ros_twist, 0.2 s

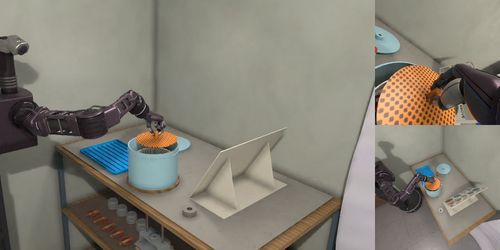R 514 -344 243, 14 -4 -99, 97 -22 14, 8, tips 13 27 104, 20 47 105, 5 48 105, -9 36 47, -18 35 43. Base. Camera -402 -1546 835, 63 70 -34, 75 -66 4

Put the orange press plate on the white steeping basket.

twist: {linear: {x: 0.016, y: 0.070, z: -0.078}, angular: {x: -0.02, y: 0.08, z: 0.02}}
gripper: {position: 0.000}
thumb: {thumb_x: -0.006, thumb_y: -0.002, thumb_z: 0.000}
index: {index_x: 0.000, index_y: 0.000, index_z: 0.000}
middle: {middle_x: -0.002, middle_y: -0.006, middle_z: -0.005}
ring: {ring_x: 0.000, ring_y: 0.000, ring_z: 0.000}
little: {little_x: 0.000, little_y: 0.000, little_z: 0.000}
cmd_vel: {linear: {x: 0.000, y: 0.000}, angular: {z: 0.00}}
